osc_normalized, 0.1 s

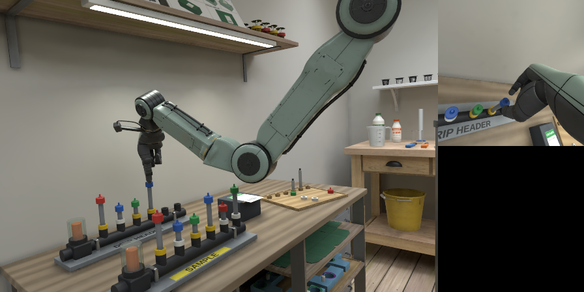R 741 -88 196, 2 -3 -100, 62 -78 3, 18, tips 20 30 149, 20 83 150, 8 52 88, -13 49 78. Base. Camera 102 762 378, 40 -91 -10, -92 -40 -6

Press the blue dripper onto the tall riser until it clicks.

[-0.001, 0.000, -0.002, 0.000, 0.000, 0.000, 0.84, 0.000, 0.023, 0.000, 0.003, -0.020, 0.000, 0.000, 0.000, 0.000, 0.000, 0.000, 0.000, 0.000, 0.000, 0.000]
